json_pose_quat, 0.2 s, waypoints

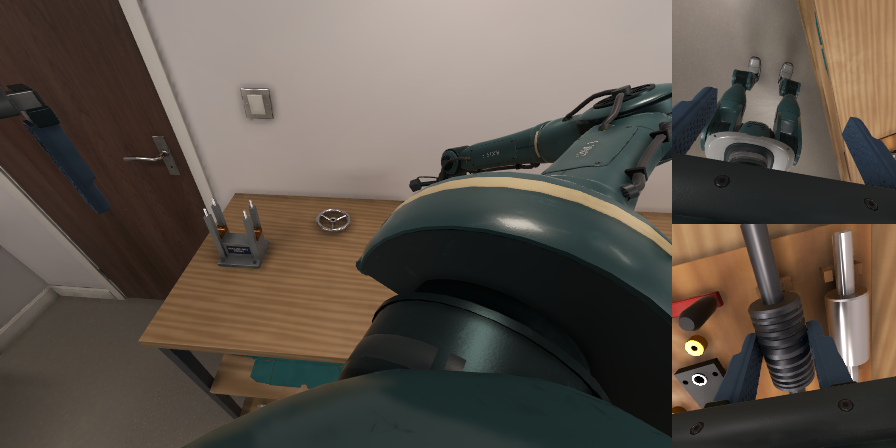R 166 -683 78, 0 0 -100, 63 -77 0, 39. L 351 -33 445, 0 0 -100, 0 -100 0, 110. Base. Head -54 41. Camera 78 -69 571, 44 -61 -66, -81 -58 0
{"right": {"position": [0.166, -0.683, 0.078], "rotation": [0.002, 0.942, 0.336, 0.000], "gripper": 0.039}, "left": {"position": [0.351, -0.033, 0.445], "rotation": [0.000, -1.000, 0.000, 0.000], "gripper": 0.110}, "base": [0.000, 0.000, 0.000], "head": [-0.947, 0.722]}

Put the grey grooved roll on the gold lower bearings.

{"right": {"position": [0.206, -0.651, 0.106], "rotation": [0.002, 0.943, 0.332, 0.000], "gripper": 0.024}, "left": {"position": [0.351, -0.032, 0.444]}}
